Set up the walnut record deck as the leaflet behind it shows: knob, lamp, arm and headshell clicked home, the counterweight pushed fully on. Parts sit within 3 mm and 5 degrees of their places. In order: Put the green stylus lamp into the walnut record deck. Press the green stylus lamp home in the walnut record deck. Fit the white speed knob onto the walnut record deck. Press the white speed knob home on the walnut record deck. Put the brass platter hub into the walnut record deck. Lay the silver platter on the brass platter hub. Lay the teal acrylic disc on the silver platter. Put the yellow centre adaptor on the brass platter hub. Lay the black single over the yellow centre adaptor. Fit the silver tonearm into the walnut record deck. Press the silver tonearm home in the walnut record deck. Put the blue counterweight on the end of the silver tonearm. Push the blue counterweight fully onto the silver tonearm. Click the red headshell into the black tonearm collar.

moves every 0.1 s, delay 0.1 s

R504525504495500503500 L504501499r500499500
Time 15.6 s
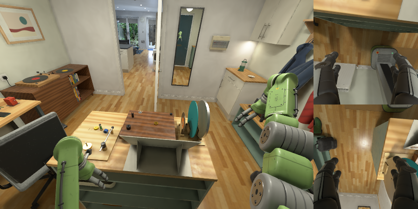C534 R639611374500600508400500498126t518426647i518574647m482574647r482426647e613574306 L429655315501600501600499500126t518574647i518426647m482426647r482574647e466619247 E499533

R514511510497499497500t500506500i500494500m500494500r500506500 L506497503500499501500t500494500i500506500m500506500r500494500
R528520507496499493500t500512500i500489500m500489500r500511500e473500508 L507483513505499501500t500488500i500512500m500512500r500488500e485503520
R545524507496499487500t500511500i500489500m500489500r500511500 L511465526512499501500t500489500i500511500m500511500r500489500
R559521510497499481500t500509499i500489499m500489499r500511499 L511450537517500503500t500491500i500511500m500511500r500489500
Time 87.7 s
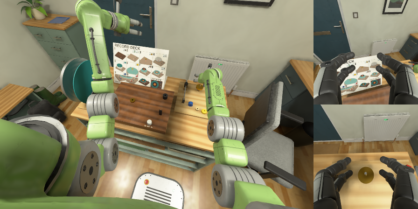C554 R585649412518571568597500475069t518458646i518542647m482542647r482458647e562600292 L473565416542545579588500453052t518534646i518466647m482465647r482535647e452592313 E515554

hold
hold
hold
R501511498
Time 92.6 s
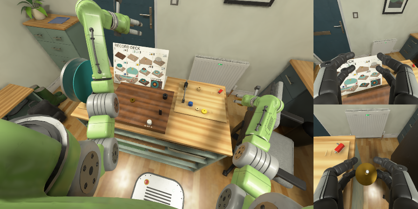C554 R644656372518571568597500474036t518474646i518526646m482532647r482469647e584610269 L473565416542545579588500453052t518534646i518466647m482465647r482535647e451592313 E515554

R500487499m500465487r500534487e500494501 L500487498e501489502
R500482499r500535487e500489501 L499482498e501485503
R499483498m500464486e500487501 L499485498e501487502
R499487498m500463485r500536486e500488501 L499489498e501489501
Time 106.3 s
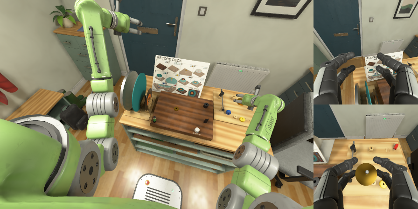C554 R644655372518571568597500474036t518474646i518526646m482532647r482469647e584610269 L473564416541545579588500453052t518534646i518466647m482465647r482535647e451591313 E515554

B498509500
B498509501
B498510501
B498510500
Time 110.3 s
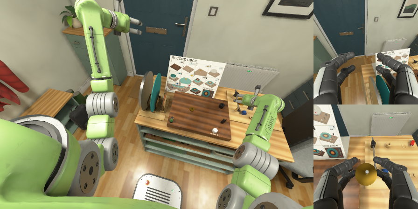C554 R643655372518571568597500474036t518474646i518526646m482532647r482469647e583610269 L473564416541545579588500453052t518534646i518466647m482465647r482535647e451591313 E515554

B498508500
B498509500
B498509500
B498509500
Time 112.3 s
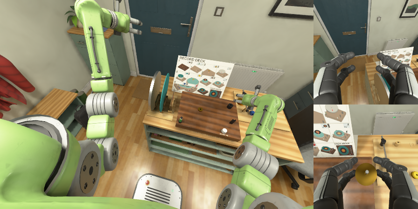C554 R643655372518571568597500474036t518474646i518526646m482532647r482469647e584610269 L473564416541545579588500453052t518534646i518466647m482465647r482535647e451591313 E515554

R498498499 B499505500
B499506500
B499506500
B498507500
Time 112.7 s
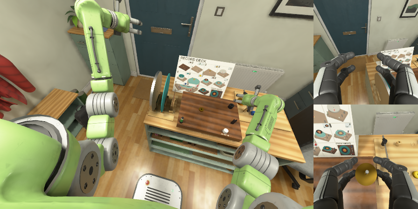C554 R644655372519571568597500474036t518474646i518526646m482532647r482469647e584610268 L473564416541545579588500453052t518534646i518466647m482465647r482535647e451591313 E515554

B498508500
B497509500
B497510501
B497511501
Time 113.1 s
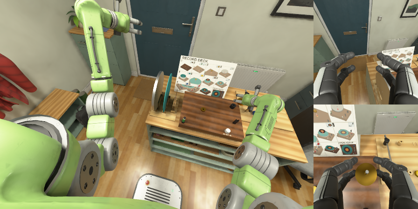C554 R643655372518571568597500474036t518474646i518526646m482532647r482469647e583610268 L473564416541545579588500453052t518534646i518466647m482465647r482535647e451591313 E515554

B498512500
B497512500
B497513500
B497514500
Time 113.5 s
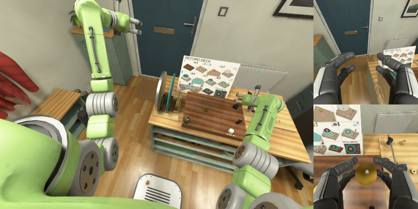C554 R644655372519571568597500474036t518474646i518526646m482532647r482469647e584610268 L473564416541545579588500453052t518534646i518466647m482465647r482535647e451591313 E515554

B497514500
B496515500
B496515500
B496516500
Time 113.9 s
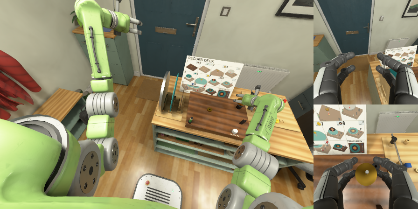C554 R643655372518571568597500474036t518474646i518526646m482532647r482469647e584610268 L473564416541545579588500453052t518534646i518466647m482465647r482535647e451591313 E515554

B496516501
B496517501
B496517500
B496517500
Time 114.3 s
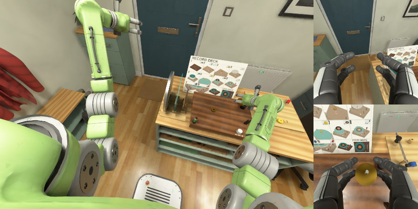C554 R644655372518571568597500474036t518474646i518526646m482532647r482469647e584610269 L473564416541545579588500453052t518534646i518466647m482465647r482535647e451591313 E515554

B496517500
B496517501
B496517500
B496517500
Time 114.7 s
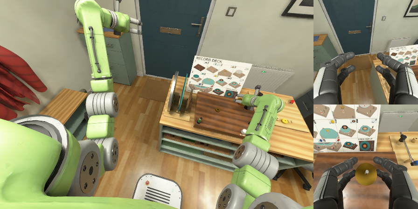C554 R644655372519571568597500474036t518474646i518526646m482532647r482469647e584610268 L473564416541545579588500453052t518534646i518466647m482465647r482535647e451591313 E515554

B496517500
B496517501
B496517500
B496517500
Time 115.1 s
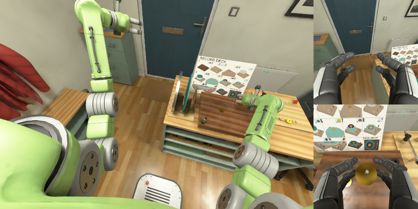C554 R644655372519571568597500474036t518474646i518526646m482532647r482469647e585610268 L473564416542545579588500453052t518534646i518466647m482465647r482535647e452591313 E515554

B496516500
B496516501
B496515500
B496515500
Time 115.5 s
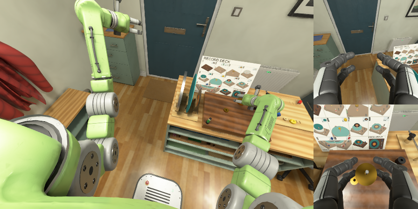C554 R644655372519571568597500474036t518474646i518526646m482531647r482469647e584610268 L473564416542545579588500453052t518534646i518466647m482465647r482535647e451591313 E515554

B496514500
B497514501
B497513500
B497512500
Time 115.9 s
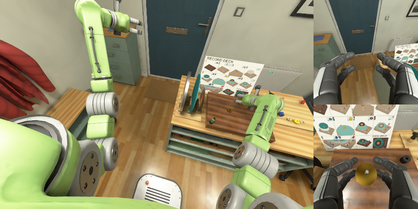C554 R644655372519571568597500474036t518474646i518526646m482531647r482469647e584610269 L473564416542545579588500453052t518534646i518466647m482465647r482535647e451591313 E515554

B497511500
B498511501
B498510500
B498509500
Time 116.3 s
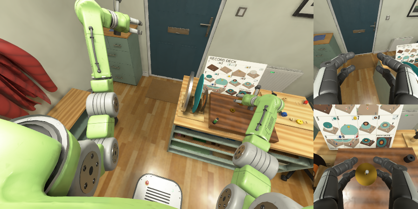C554 R644655372519571568597500474036t518474646i518526646m482531647r482469647e584610269 L473564416542545579588500453052t518534646i518466647m482465647r482535647e451591313 E515554

B498508500
B498508500
B498507500
B499506500
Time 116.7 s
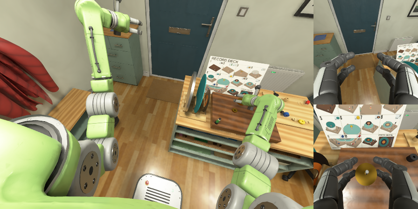C554 R644655372519571568597500474036t518474646i518526646m482532647r482469647e584610268 L473564416542545579588500453052t518534646i518466647m482465647r482535647e451591313 E515554

B499504500
B499503500
hold
B500501500
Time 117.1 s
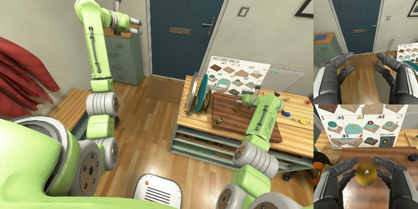C554 R644655372519571568597500474036t518474646i518526646m482532647r482469647e584610268 L473564416542545579588500453052t518534646i518466647m482465647r482535647e452591313 E515554

hold
hold
hold
R504509497e503496502
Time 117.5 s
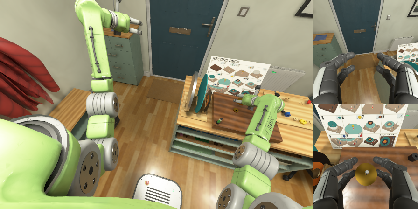C554 R644655372518571568597500474036t518474646i518526646m482532647r482469647e584610268 L473564416541545579588500453052t518534646i518466647m482465647r482535647e451591313 E515554

R508519496
R509523496501501500500
R508522496
R505517497
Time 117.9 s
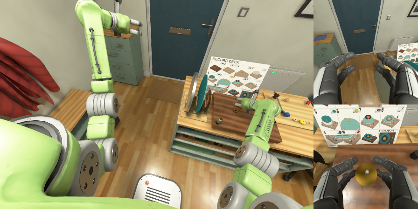C554 R647665371519570568596500473036t518474646i518526646m482532647r482469647e586612269 L473565416541545579588500453052t518534646i518466647m482465647r482535647e451592313 E515554

R501513497
R499511498
R499511498
R499506499
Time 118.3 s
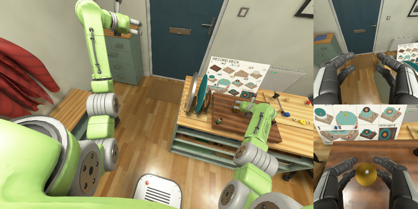C554 R648672371519570568596500473036t518474646i518526646m482532647r482469647e587614269 L473565416541545579588500453052t518534646i518466647m482465647r482535647e451592313 E515554

hold
hold
hold
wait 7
R500498500496500497500
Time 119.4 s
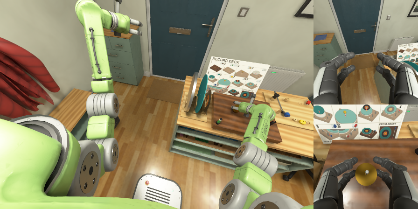C554 R648672371519570568596500473036t518474646i518526646m482532647r482469647e587614270 L473565416541545579588500453052t518534646i518466647m482465647r482535647e451592313 E515554

R500499502492500495500
R500501502
R499504499
R499506498
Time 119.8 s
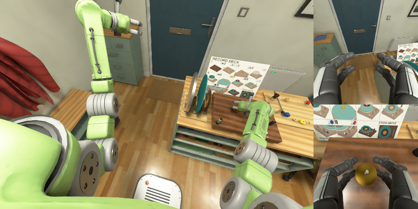C554 R648673372522574563596494474036t518474646i518526646m482531647r482469647e587612272 L473565416541545579588500453052t518534646i518466647m482465647r482535647e451592313 E515554

R499508498
R499511498
R499511498
R499506499
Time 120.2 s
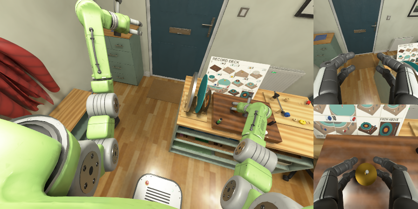C554 R648678372522574563596494474036t518474646i518526646m482531647r482469647e588613273 L473565416541545579588500453052t518534646i518466647m482465647r482535647e451592313 E515554

hold
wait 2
R499498498
hold
hold
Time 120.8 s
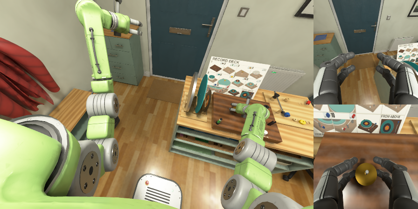C554 R648679372522574563596494474036t518474646i518526646m482531647r482469647e588613273 L473565416541545579588500453052t518534646i518466647m482465647r482535647e451592313 E515554

hold
Rt500493500i500507500m500465485r500535485
Rt500487500i500513500m500470488r500529488
Rt500487500i500513500m500473489r500527489
Rm500475490r500525490
Rm500476491r500524491
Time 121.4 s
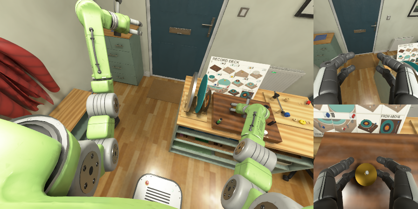C554 R648679372522574563596494474060t518462647i518537646m482532646r482468646e588613273 L473565416541545579588500453052t518534646i518466647m482465647r482535647e451592313 E515554

Rm500478492r500523492
Rm500479493r500521493
Rm500480494r500520494
Rm500482495r500518495
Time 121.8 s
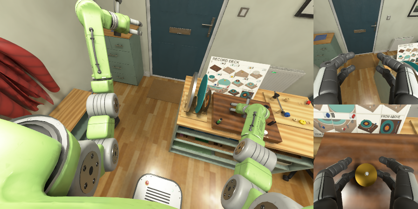C554 R648679372522574563596494474064t518460646i518539646m482532645r482468645e588613273 L473565416541545579588500453052t518534646i518466647m482465647r482535647e451592313 E515554

Rm500483496r500517496
Rm500484496r500515496
Rm500486497r500514497
Rm500487497r500513497
Rm500489498r500511498
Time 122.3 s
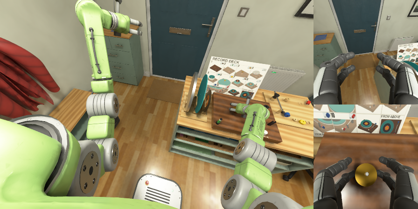C554 R648679372522574563596494474064t518460646i518539646m482532645r482468645e588613273 L473565416541545579588500453052t518534646i518466647m482465647r482535647e451592313 E515554

Rm500490499r500510498
Rm500492499r500508499
Rm500493499r500507499
Rm500494499r500506499
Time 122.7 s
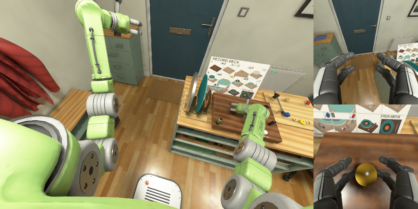C554 R648679372522574563596494474064t518460646i518539646m482533646r482467646e588613273 L473565416541545579588500453052t518534646i518466647m482465647r482535647e451592313 E515554

Rm500495499r500504499
Rm500497500r500503500
Rm500498500r500502500
Rm500499500r500501500
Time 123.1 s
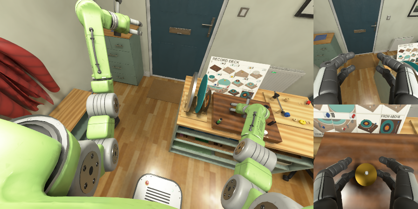C554 R648679372522574563596494474064t518460646i518539646m482533646r482467646e588613273 L473565416541545579588500453052t518534646i518466647m482465647r482535647e451592313 E515554

Rm500501500r500499500
hold
Rm500502500r500498500
Rm500503500r500496500
Rm500505500r500495500
hold
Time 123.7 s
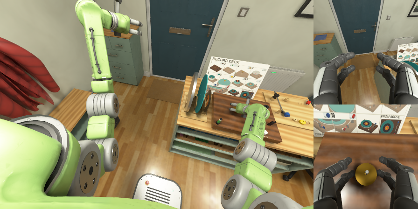C554 R648679372522574563596494474064t518460646i518539646m482536646r482464646e588613273 L473565416542545579588500453052t518534646i518466647m482465647r482535647e451592313 E515554

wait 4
R499499499
hold
hold
R499484499
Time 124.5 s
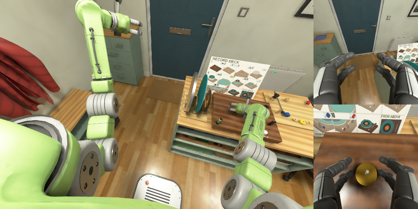C554 R648679372522574563596494474064t518460646i518539646m482539646r482461646e588613273 L473565416541545579588500453052t518534646i518466647m482465647r482535647e451592313 E515554

R498469499t500503500i500497500m500497500r500503500
R494460500499500500500t500509500i500492500m500492500r500508500
R488457501497500501500t500512500i500488500m500488500r500512500
R474453504495500502500t500512500i500488500m500488500r500512500
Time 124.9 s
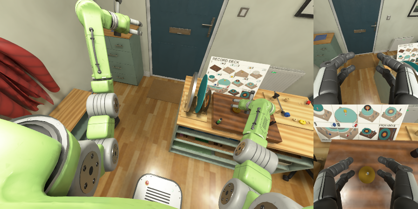C554 R646664373522575562596494473050t518468647i518533646m482533646r482467646e585609272 L473565416541545579588500453052t518534646i518466647m482465647r482535647e451592313 E515554

R460453506493500503500t500512497i500482496m500482496r500518496
R452454508492500503500t500501500i500499500m500499500r500500501
R451454509491500503500t500503500i500496500m500496500r500503500
R450454509491500504500t500498501i500504502m500504502r500496502
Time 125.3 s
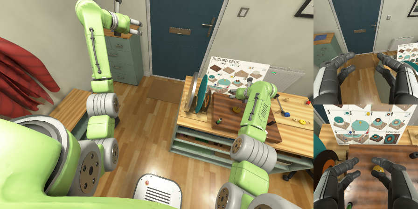C554 R627644376519582554596494474033t518475646i518524646m482524646r482476646e578600274 L473565416541545579588500453052t518534646i518466647m482465647r482535647e452592313 E515554

R450454509491500504500t500500501
R450454508490500504500e486468521
R449456508490500504500e487472524
R448457509490500504500e486474527
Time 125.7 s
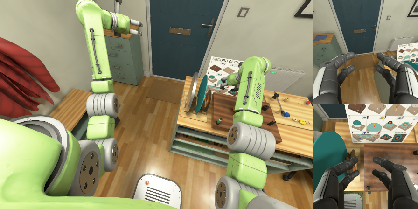C554 R606626379515589542596496474034t518475647i518525646m482525646r482475646e571589282 L473565416541545579589500453052t518534646i518466647m482465647r482535647e452592313 E515554

R447460509490501504500e485473529
R444463510490501505500e483472531
R441472510489500505500e480473531
R440489510489500505500e478479529
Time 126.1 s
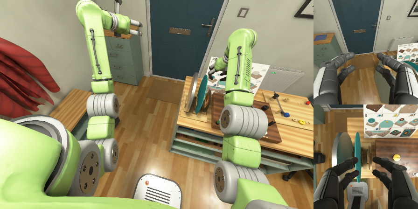C554 R582612384510595528596498473034t518475647i518525646m482525646r482475646e564578294 L473566416541545579589500453052t518534646i518466647m482465647r482535647e452592313 E515554

R443506509490500504500e478488525
R457519506493500503500e483501518 Le500500501
R473523503496500502500e489506510
R489516500498500502500e496504505
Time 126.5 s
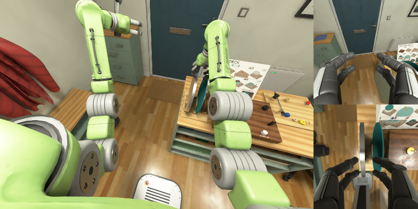C554 R563618387506598517596499473034t518475647i518525646m482525646r482475646e556576301 L473565416542545579588500453052t518534646i518466647m482465647r482535647e452592312 E515554

R498505498e500501502
Re501500501
hold
hold
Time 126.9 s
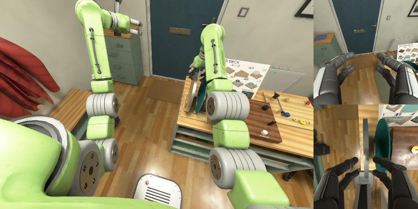C554 R562619387505599517596500473034t518475647i518525646m482525646r482475646e555577301 L473565416542545579588500453052t518534646i518466647m482465647r482535647e452592312 E515554

hold
hold
hold
hold
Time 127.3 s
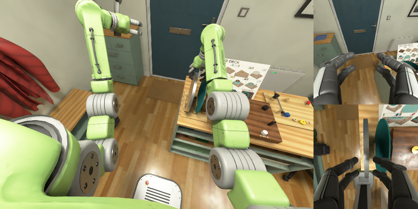C554 R562619387505599517596500473034t518475647i518525646m482525646r482475646e556577301 L473565416542545579588500453052t518534646i518466647m482465647r482535647e452592312 E515554

hold
hold
R501500497
R502500497
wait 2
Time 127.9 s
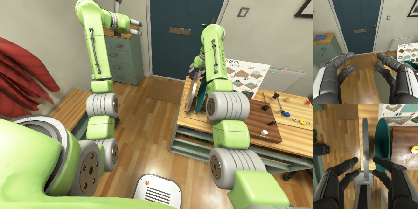C554 R562619387505599517596500473034t518475647i518525646m482525646r482475646e556577301 L473565416542545579588500453052t518534646i518466647m482465647r482535647e452592312 E515554

hold
R501511500
R502523502
R504529502
R504528502
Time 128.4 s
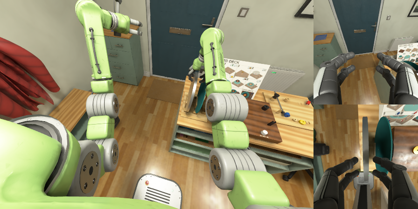C554 R563626388505599516596500473034t518475647i518525646m482525646r482475646e556581302 L473565416542545579588500453052t518534646i518466647m482465647r482535647e452592312 E515554

R503527502
R502524502
R501522502
R501522502
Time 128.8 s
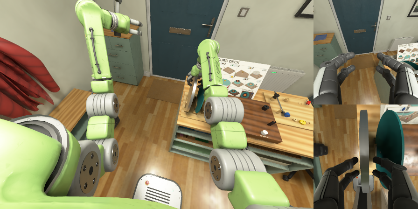C554 R564637389505599516596500473034t518475647i518525646m482525646r482475646e556586302 L473565416542545579588500453052t518534646i518466647m482465647r482535647e452592312 E515554

R502522502501500500500
R502520501
R501512500
hold
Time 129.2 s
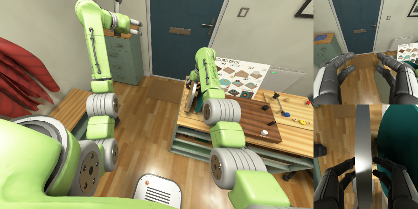C554 R564647391505599516596500473034t518475647i518525646m482525646r482475646e557588303 L473565416542545579588500453052t518534646i518466647m482465647r482535647e452592312 E515554

hold
Rt500504500i500498500m500498500r500503500
Rt500506500i500495500m500495500r500505500
Rt500506500
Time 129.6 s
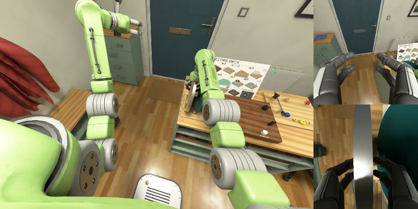C554 R564647391505598517596500473029t518478647i518523646m482523646r482477646e557589303 L473565416542545579588500453052t518534646i518466647m482465647r482535647e452592312 E515554

Rt500506500i500495500m500495500r500505500
Rt500506500i500495500m500495500r500505500
Rt500506500i500495500m500495500r500505500
Rt500501499i500495500m500495500r500505500
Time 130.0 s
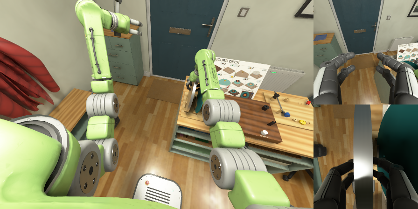C554 R564647391505598517596500473016t518485647i518517646m482517646r482483647e557589303 L473565416542545579588500453052t518534646i518466647m482465647r482535647e452592312 E515554

Ri500495500m500495500r500505500
Ri500501500m500495500r500505500
Rt500502499i500499499m500499499r500502499
Rt500520491i500473486m500474486r500528485
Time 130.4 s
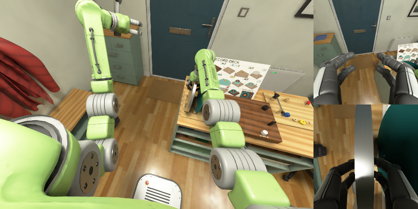C554 R564647391505598517596500473015t518485646i518516647m482514647r482485647e557588303 L473565416542545579588500453052t518534646i518466647m482465647r482535647e452592312 E515554

Rt500536477i500452464m500453463r500548462
Rt500544465i500445444m500445443r500555443
Ri500446445r500554444
Rm500446445r500554446
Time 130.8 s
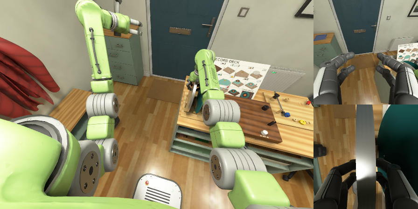C554 R564647391505598517596500473008t518488644i518513645m482513645r482488645e557589302 L473565416542545579588500453052t518534646i518466647m482465647r482535647e452592312 E515554

Rt500541467i500446446
hold
R500495497
R500484497
R500469497e501487503
R500453498e501479505
